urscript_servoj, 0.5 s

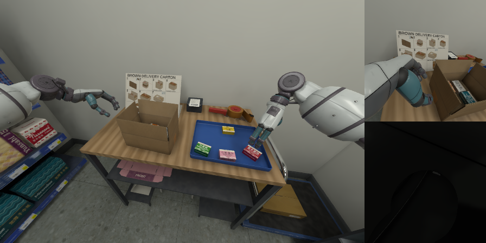R joints 81 63 -43 98 112 -107 -89, 600 -392 124, 2 -2 -100, -58 82 -3, 72, tips 21 12 153, 30 104 155, 6 104 155. L joints 108 66 -80 84 123 -51 4, 803 347 181, -16 -62 -77, -97 25 0, 55, tips 22 -21 153, 29 -96 154, 5 -96 154. Torso joints 429. Base. Camera 225 -6 535, 79 -4 -61, -6 -100 0
servoj([1.4069, 1.1012, -0.7470, 1.7073, 1.9605, -1.8672, -1.5486]) # right
rq_move(101) # right
set_thumb([0.021, 0.012, 0.153]) # right
set_index([0.030, 0.104, 0.155]) # right
set_middle([0.006, 0.104, 0.155]) # right
servoj([1.8860, 1.1472, -1.3991, 1.4702, 2.1530, -0.8910, 0.0670]) # left
rq_move(138) # left
set_thumb([0.022, -0.021, 0.153]) # left
set_index([0.029, -0.096, 0.154]) # left
set_middle([0.005, -0.096, 0.154]) # left
set_torso([0.429])
set_base([0.000, 0.000, 0.0000])

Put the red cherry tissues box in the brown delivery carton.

servoj([1.3811, 1.1056, -0.7777, 1.7015, 1.9315, -1.8320, -1.5910]) # right
set_middle([0.006, 0.105, 0.155]) # right
servoj([1.8883, 1.1460, -1.3995, 1.4700, 2.1507, -0.8921, 0.0695]) # left
set_thumb([0.022, -0.020, 0.153]) # left
set_index([0.030, -0.095, 0.154]) # left
set_middle([0.006, -0.096, 0.154]) # left
set_base([0.000, 0.000, 0.0002])
